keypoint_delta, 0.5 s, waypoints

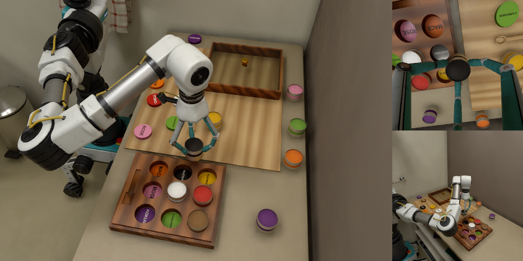R -11 762 565, 1 100 1, 76 -1 64, 47, tips 0 -29 198, 26 16 199, -26 16 199. Base. Camera 870, 0 78 63, 100 1 0

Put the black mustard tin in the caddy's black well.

R468519457511499510488499491t500525493i464476484m536479485 B500500500
